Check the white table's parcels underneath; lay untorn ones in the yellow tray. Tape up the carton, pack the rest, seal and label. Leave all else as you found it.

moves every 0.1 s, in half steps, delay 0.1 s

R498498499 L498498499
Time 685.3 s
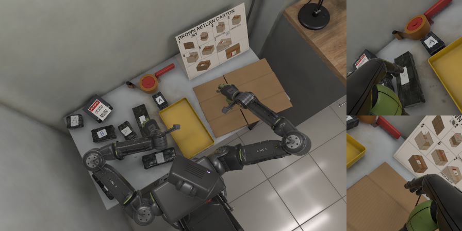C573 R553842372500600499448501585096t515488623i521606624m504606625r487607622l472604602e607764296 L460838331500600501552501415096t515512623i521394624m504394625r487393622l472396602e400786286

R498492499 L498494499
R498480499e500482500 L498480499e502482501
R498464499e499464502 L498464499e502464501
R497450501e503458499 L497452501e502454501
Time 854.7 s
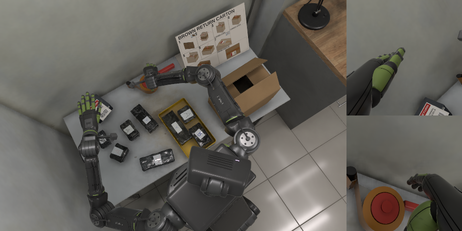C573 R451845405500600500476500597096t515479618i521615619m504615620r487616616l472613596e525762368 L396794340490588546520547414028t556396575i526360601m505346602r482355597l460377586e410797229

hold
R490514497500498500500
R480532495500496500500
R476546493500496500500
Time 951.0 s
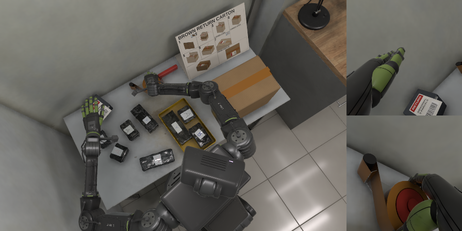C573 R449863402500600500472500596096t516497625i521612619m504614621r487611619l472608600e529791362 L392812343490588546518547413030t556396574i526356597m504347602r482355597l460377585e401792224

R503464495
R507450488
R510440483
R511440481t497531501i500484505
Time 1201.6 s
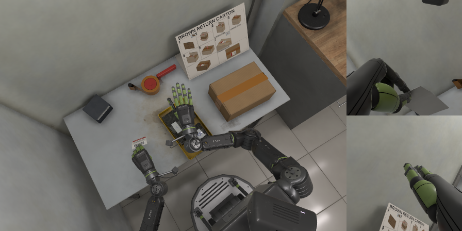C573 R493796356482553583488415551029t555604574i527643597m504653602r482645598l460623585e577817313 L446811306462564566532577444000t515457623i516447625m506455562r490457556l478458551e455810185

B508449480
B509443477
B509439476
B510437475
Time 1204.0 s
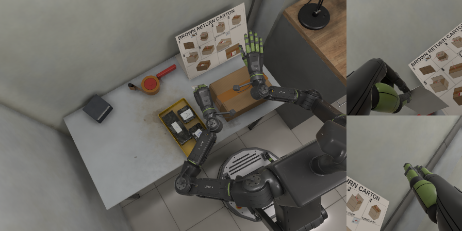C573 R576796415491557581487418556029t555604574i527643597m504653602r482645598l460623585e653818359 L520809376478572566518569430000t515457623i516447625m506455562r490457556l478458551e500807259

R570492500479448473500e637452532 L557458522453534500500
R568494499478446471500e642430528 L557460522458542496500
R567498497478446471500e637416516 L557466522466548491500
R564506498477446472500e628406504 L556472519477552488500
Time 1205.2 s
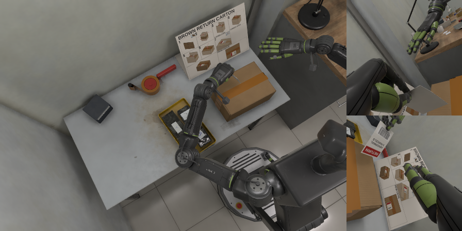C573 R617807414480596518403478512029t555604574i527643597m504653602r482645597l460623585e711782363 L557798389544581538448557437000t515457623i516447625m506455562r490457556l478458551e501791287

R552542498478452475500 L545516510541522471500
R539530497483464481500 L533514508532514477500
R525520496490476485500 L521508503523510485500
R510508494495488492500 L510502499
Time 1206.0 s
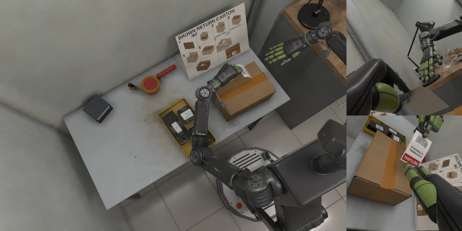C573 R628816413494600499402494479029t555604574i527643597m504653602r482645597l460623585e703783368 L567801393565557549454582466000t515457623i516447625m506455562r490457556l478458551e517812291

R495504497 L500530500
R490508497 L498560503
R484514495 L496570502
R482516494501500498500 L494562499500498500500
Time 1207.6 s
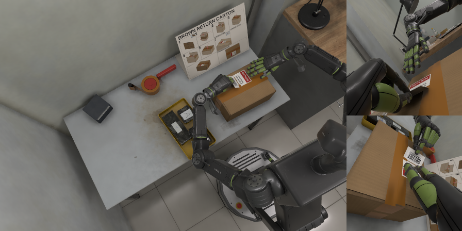C573 R609838405495600499402495479029t555604574i527643597m504653602r482645597l460623585e694793369 L561831391556570543444571458000t515457624i516447625m506455562r490457556l478458551e520817288

R491530492
R491522492
R483512490
R478504487
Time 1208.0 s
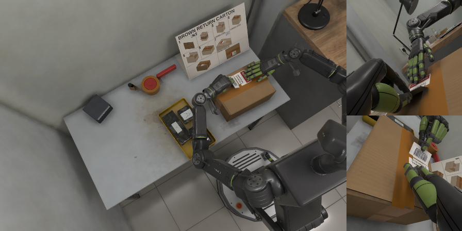C573 R606844404495600499402494479030t555604574i527643597m504655600r482645597l460623585e692797368 L561831391556571543444571457000t515457624i516447625m506455562r490457556l478458551e520816288

R478502487
R482500487m501498503e489496507
R489500491m501497503
Rm501497504
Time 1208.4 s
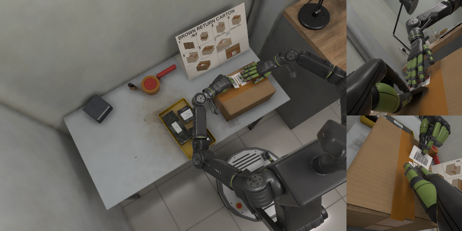C573 R602844402494600499402494480031t555604574i527643597m504655600r482645597l460623585e690798369 L561831391556571543444571458000t515457624i516447625m506455562r490457556l478458551e520817288

Rm501497504
Rm501496504
R500500496499498497500m501497503 Lt503492497i502510496
Rm501496504 Lt501497499i501503499
Lt500501500i500499500
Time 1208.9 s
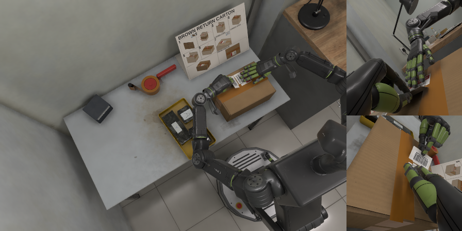C573 R602844402494600499402494479030t555604574i527643597m504654601r482645597l460623585e689797369 L561831391556571543444571458000t515458624i517447625m506455562r490457556l478458551e520817288

Rm502496505 Lt500503500i499497500
Lt500505500i499495500
Lt500512500i498489500m500501505r500502504l500501504
Rm502496505 Lt500514500i499492500m500501504r500501504l500501503
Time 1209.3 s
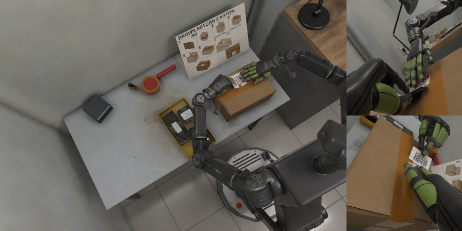C573 R602844402494600499402494479030t555604574i527643597m504654601r482645597l460623585e689797369 L561831391556571543444571457000t515460624i516444625m506455562r490457556l478458551e520817288

Lt500512500m500501508r500502507l501502506
Lt501509501i500499501m500500505l500501503
Rm502497504 Lt501508501r500500504l500500503
R500502496 Lt502508501m500500502r500500502l500500502
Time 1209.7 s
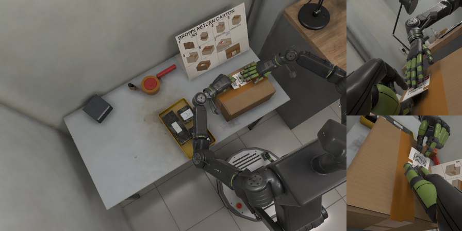C573 R602844402493600499402493479030t555604574i527643597m504654601r482645597l460623585e690797369 L562831392556571543444571458009t514470623i515436625m507456570r490460562l478460556e520817288

Lt502508502m500500502r500500502
Rm501495505 L493500496m500500502
L488500493m500500502r500500502l501500501
Rm501496504 L479500488t501507502
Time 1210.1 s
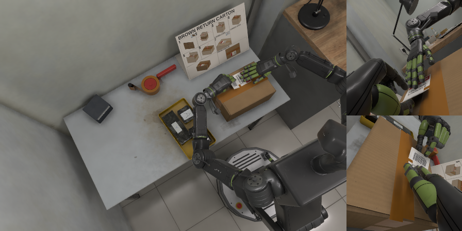C573 R602844402493600499402493479030t555604574i527643597m505654601r482645597l460623585e689797369 L561831392557570543444571458010t515471624i515436626m507456572r490460565l478460558e520817288

Rm501495504 L471498483
Rm500494505 L463494480
Rm500494506 L452486474t499506501
Rm500494506 L436476467
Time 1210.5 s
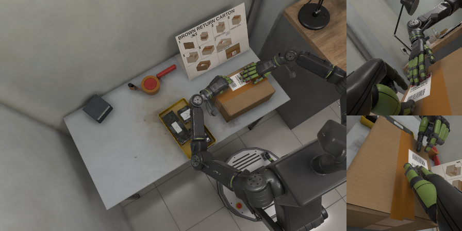C573 R601844402494600499402494479030t555604574i527643597m505654601r482645597l460623585e689797369 L556830389556570543444571458012t517473625i515436626m507456574r490459566l479460559e518816286

Rm500493508 L419472457t499499500e459478467
Rm500494506 L407482450t499495499
Rm500494506 L417514456t499494499
Rm500494507 L444546469
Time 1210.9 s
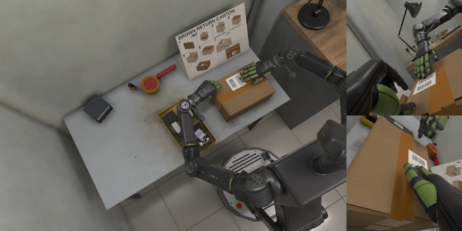C573 R601844402494600499402493479030t555604574i527643597m505653601r482645597l460623585e689797369 L539826380556571543444571457014t515475625i515436626m507456574r490459566l479460559e510813278

L479562488
L506562501
R500502496m500495506 L518556506
R493502491 L515544506
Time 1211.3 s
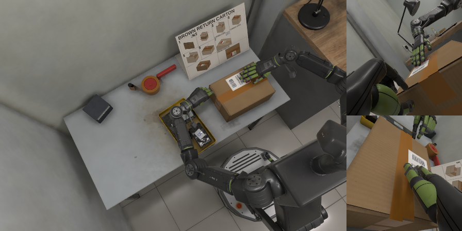C573 R601844402493600499402493479030t555604574i527643597m505653602r482645597l460623585e689797369 L532838377557570543444571458010t515471624i515436626m507456574r490459566l479460559e512815278

R482502487 L510524503i499498500
R471504483 Li499495501
R467506481m501497504 Li499494501
R468506479m501497503 Li499493501
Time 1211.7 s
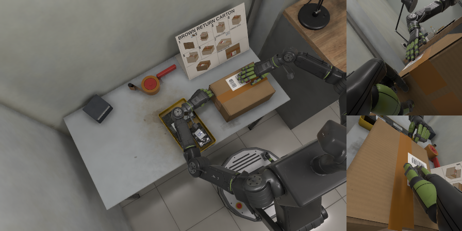C573 R597844400493600499402493479029t555604574i527643597m504652603r482645597l460623585e687798369 L533844377556570543444571458008t515471624i516440624m507456574r490459566l479460559e514817280

R468504479m501497503 Li499492501
R469502482m501498502
R473504482m501496504 Li498491502
R479504485m501496504
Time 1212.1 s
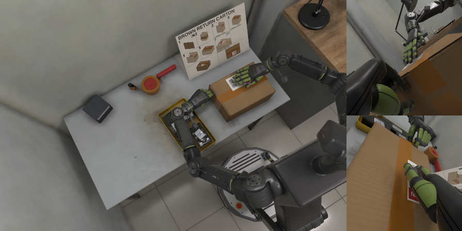C573 R590844396493600499402493479029t555604574i527643597m504653602r482645597l460623585e683799370 L533845377556570543444571458008t515471624i516439624m507456574r490459566l479460559e514817280

R487502490 Li498490502
Rm502497503
Li498490502
hold
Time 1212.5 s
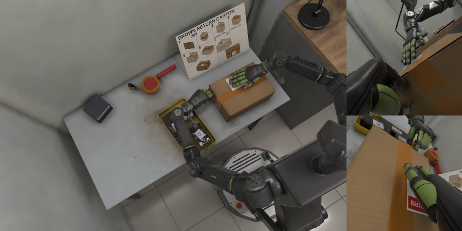C573 R587844394493600499402493479029t555604574i527643597m504652603r482645597l460623585e680800370 L533845377556570543444571458009t515471624i515438625m507456574r490459566l479460559e514817280

R504502498 L506494501t500506500i498483501
R505488496 L492486493t500518500i499468499
R505472496 L478472487t500519500i499463498
R504454498 L468450483i501470496e471478485
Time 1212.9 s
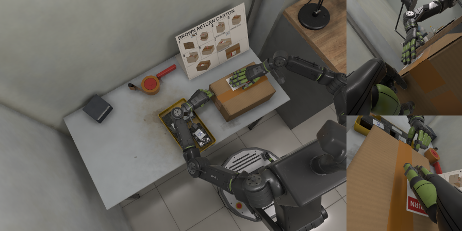C573 R587843394494600499402493479029t555604574i527643597m505652604r482645597l460623585e681799371 L532844377556571543444571457021t515477625i514427626m507456574r490459566l479460559e514817279

R510438499m499502498 L469430482i501491499e466472482
R538432499m499503497 L481420482i500510502m500500501e470474480
R566434499 L492416482i500515503e473476479
R586436500 L506418474i500512501
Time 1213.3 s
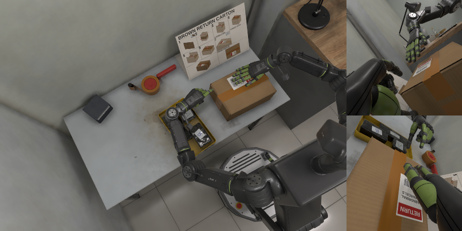C573 R591831394495600499402495479029t555604574i527643597m505652603r482645597l460623585e684794372 L526831373556571543444571458046t515491624i515403624m507456574r490459566l479460559e507812274

R595434500 L517420464i500506500
R599434501 L523424458
R598436500 L522426455i500501500
R597436501e567456472 L522426455
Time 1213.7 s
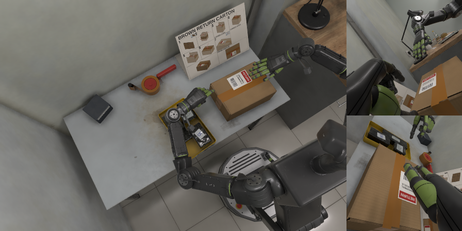C573 R611817395495600499402495479029t555604574i527643597m505653602r482645597l460623585e700787369 L529814366556571543443571457040t515491624i515415625m507456575r490459566l479460559e502808266

R594436502 L521428457e477472463
R581446501 L520438463
R558460500 L515454471
R531478499 L507476483
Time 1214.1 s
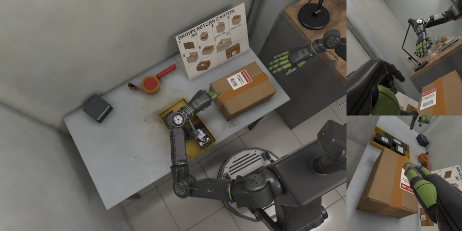C573 R630804396494600499402494479029t555604574i527643597m505653602r482645597l460623585e713778362 L534799357556571543443571457040t515491624i515416625m507456575r490459566l479460559e497802257

R509492501
hold
hold
hold
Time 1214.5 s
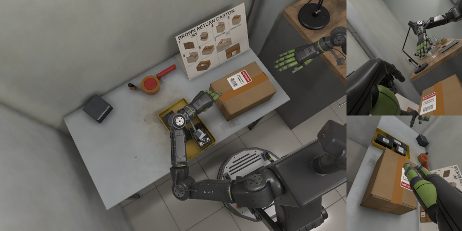C573 R634802396495600499402494479029t555604574i527643597m505653602r482645597l460623585e715776361 L534796355556571543444571457040t515491624i515416625m507456575r490459566l479460559e497801256

hold
hold
hold
hold
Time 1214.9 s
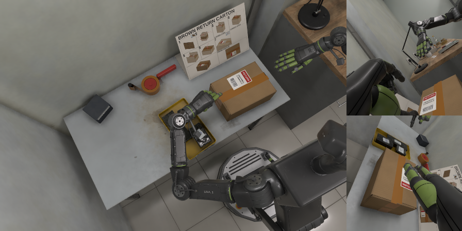C573 R634802396495600499402495479029t555604574i527643597m505653602r482645597l460623585e715776361 L535796355556571543443571458040t515491624i515416625m507456575r490459566l479460559e497801256

hold
hold
hold
hold
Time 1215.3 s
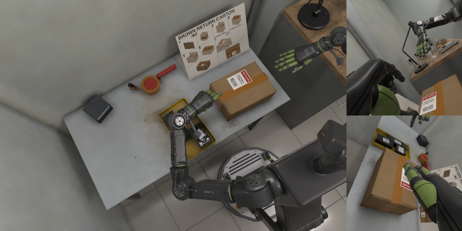C573 R634802396495600499402495479029t555604574i527643597m505653602r482645597l460623585e715776361 L534796355556571543444571458040t515491624i515416625m507456575r490459566l479460559e497801256

hold
hold
hold
hold
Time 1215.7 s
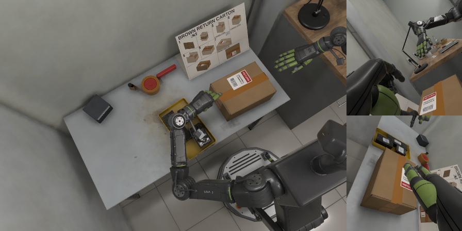C573 R634802396495600499402495479029t555604574i527643597m505653602r482645597l460623585e715776361 L534796355556571543443571458040t515491624i515416625m507456575r490459566l479460559e497801256

done
